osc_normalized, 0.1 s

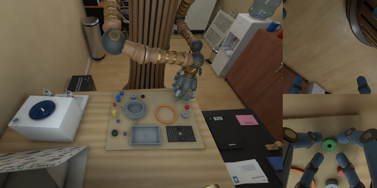R 469 189 817, 0 0 -100, 74 68 0, 45, tips 0 -33 179, 33 0 179, 0 32 179, -32 0 179. L 201 324 751, 0 10 -99, 20 -97 -10, 195, tips 0 110 179, 110 0 179, 0 -110 179, -110 0 179. Base. Camera 1036 -111 1492, -65 4 -76, 1 100 4

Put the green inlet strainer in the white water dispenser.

[0.000, -0.001, -0.009, 0.000, 0.000, 0.000, 0.54, 0.000, 0.000, 0.000, 0.000, 0.000, 0.000, 0.000, 0.000, 0.000, 0.000, 0.000, 0.000, 0.000, 0.000, 0.000, 0.000, 0.000, 0.000, -1.00, 0.000, 0.000, 0.000, 0.000, 0.000, 0.000, 0.000, 0.000, 0.000, 0.000, 0.000, 0.000, 0.000, 0.000, 0.000]
